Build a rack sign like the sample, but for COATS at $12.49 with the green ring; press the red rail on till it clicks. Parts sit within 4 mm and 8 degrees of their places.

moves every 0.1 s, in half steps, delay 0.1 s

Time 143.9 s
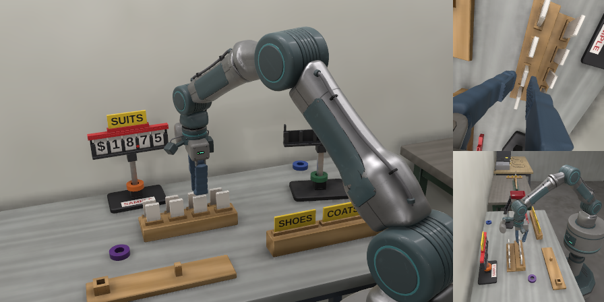C524 R476660548500600501471499596024e530554478

hold
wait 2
R502498501
hold
hold
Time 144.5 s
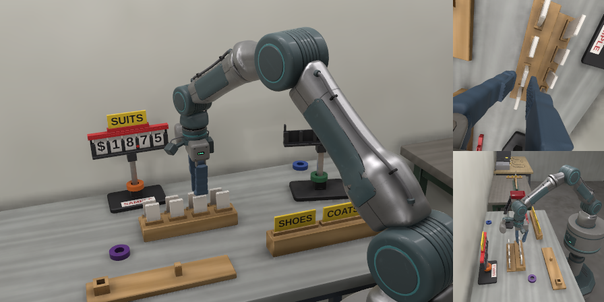C524 R476660548500600501471499596024e530554479

hold
R501510496498500499500
R501522496
R503526497
R503522497
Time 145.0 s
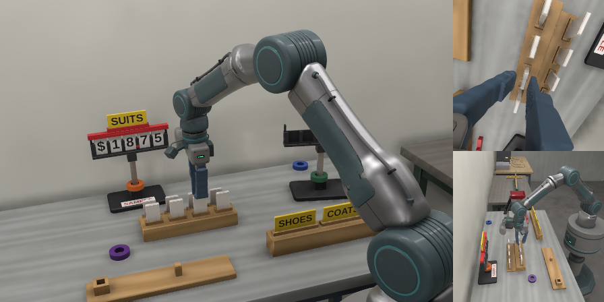C524 R476663548500600499471501596024e529555480

R504516495499500502500
R502514494
R503508497
R503504497
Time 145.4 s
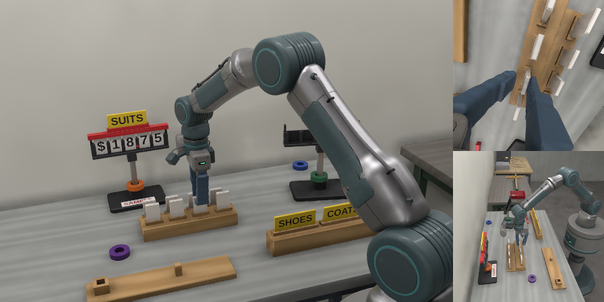C524 R476667547500600499471501596024e529556480

hold
R501498498
hold
R502498499500500500476
R502498499
